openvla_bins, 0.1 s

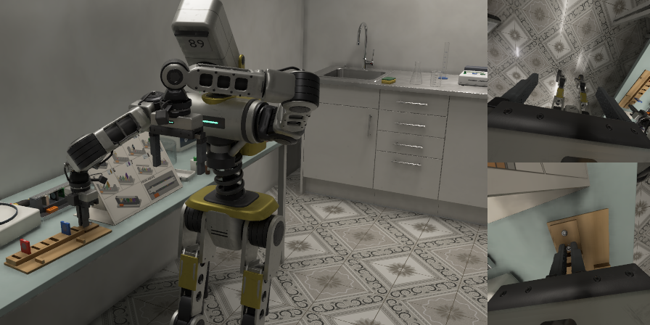R -538 201 1922, 0 95 32, 84 18 -51, 10. L -150 5 1310, 0 95 32, -89 -15 44, 110. Base. Camera 1639, 0 -95 -32

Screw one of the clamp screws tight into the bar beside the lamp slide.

128 127 128 128 128 128 0 128 128 128 128 128 128 255 128 128 128
